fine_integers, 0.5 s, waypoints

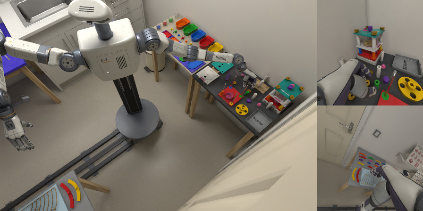R 390 -488 405, 0 0 -100, 100 0 0, 96, tips 15 -12 123, 21 106 124, 4 106 125, -13 107 122, -28 104 102. L 335 832 77, 53 -20 -83, -38 -92 -2, 18, tips 15 -24 125, 15 -70 126, 7 -43 74, -10 -40 66, -21 -39 60. Base. Camera 891 60 1276, -46 9 -88, 30 95 -6
39015,-48768,40468,-22200,-22217,-6,9600,1493,-1203,12306,2112,10564,12424,394,10633,12532,-1255,10668,12163,-2815,10436,10223,33523,83187,7675,28590,-5808,8850,1769,1479,-2394,12488,1509,-6990,12558,656,-4337,7393,-1004,-4049,6615,-2135,-3896,5956,0,0,0

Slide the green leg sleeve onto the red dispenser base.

39015,-48761,40471,-22203,-22217,-6,9600,1492,-1200,12307,2112,10562,12425,393,10631,12533,-1256,10666,12164,-2815,10434,10224,34653,82717,5794,28621,-5801,8818,1779,1490,-2384,12487,1453,-6905,12541,647,-4349,7341,-1012,-4025,6584,-2110,-3897,5962,2,1,-2
